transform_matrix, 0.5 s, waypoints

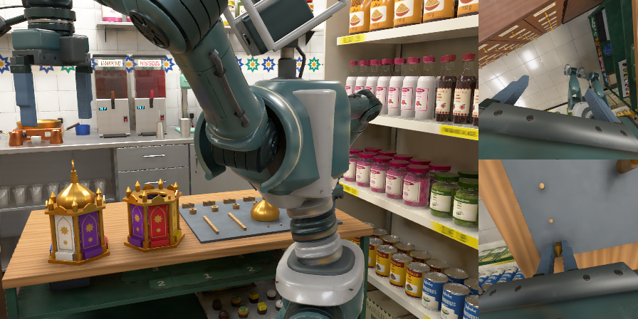R 6 -676 28, 0 0 -100, 61 -79 0, 16. L 305 359 484, 0 0 -100, 0 -100 0, 110. Base. Camera -164 897 538, 31 -93 -19, -95 -32 -1
right matrix: 0.790 0.613 0.000 0.006 0.613 -0.790 0.002 -0.676 0.001 -0.002 -1.000 0.028; gripper: 0.016
left matrix: 1.000 0.001 0.000 0.305 0.001 -1.000 0.000 0.359 0.000 0.000 -1.000 0.484; gripper: 0.110
base: 0.000 0.000 0.000

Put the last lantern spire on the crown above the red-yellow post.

right matrix: 0.790 0.613 -0.001 0.028 0.613 -0.790 0.002 -0.657 0.000 -0.002 -1.000 0.074; gripper: 0.000
